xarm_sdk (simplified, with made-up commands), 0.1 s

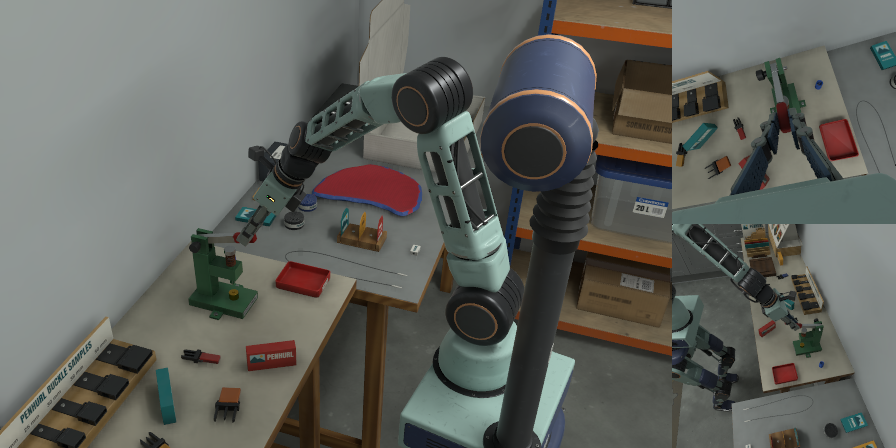R 569 -88 212, 51 8 -86, 16 -99 0, 18. Base. Camera -209 946 1121, 40 -72 -57, -87 -49 1
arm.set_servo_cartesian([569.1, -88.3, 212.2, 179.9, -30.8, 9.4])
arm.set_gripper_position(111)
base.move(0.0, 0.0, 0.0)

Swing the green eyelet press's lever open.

arm.set_servo_cartesian([593.9, -83.6, 256.2, 179.8, -31.2, 9.5])
arm.set_gripper_position(92)
base.move(-0.2, 0.0, 0.0)
